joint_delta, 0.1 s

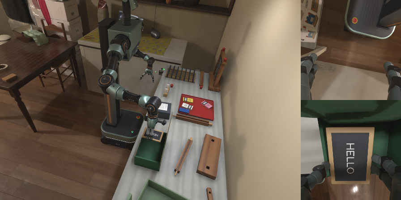R joints 7 70 77 69 -90 79, 425 -641 957, 4 -2 -100, -2 -100 2, 80, tips 0 -50 146, 12 48 147, -12 47 147. L joints -38 26 109 29 -74 17, 180 320 679, -9 -10 -99, -98 -18 11, 126, tips 0 75 145, 12 -74 147, -12 -74 147. Torso joints 742. Base. Camera 512 -1345 1831, -12 75 -65, 97 22 8

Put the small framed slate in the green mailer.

R572460412435479422485t500513500i500489500m500491500 L500500500500500500500 B500500500
